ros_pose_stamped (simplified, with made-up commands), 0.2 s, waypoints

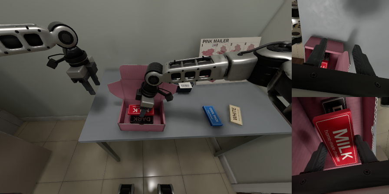R 402 18 104, 1 22 -97, -100 2 0, 55. L 451 229 199, -1 -7 -100, 100 -2 0, 50. Base. Head 0 49. Camera 118 1 513, 66 0 -75, 0 -100 0
right_pose: {position: {x: 0.4019, y: 0.0184, z: 0.1035}, orientation: {x: -0.694, y: 0.711, z: 0.078, w: 0.080}}
right_gripper: {position: 0.0547}
left_pose: {position: {x: 0.4513, y: 0.2285, z: 0.1987}, orientation: {x: 0.714, y: 0.699, z: -0.027, w: 0.024}}
left_gripper: {position: 0.0505}
base: {forward: 0.0000, left: 0.0000, turn_left: 0.000}
head: {pan: 0.001, tilt: 0.849}

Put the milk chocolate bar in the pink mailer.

right_pose: {position: {x: 0.4024, y: 0.0166, z: 0.0585}, orientation: {x: -0.694, y: 0.711, z: 0.079, w: 0.083}}
right_gripper: {position: 0.0519}
left_pose: {position: {x: 0.4513, y: 0.2277, z: 0.1986}, orientation: {x: 0.714, y: 0.699, z: -0.027, w: 0.023}}
base: {forward: 0.0001, left: 0.0000, turn_left: 0.000}
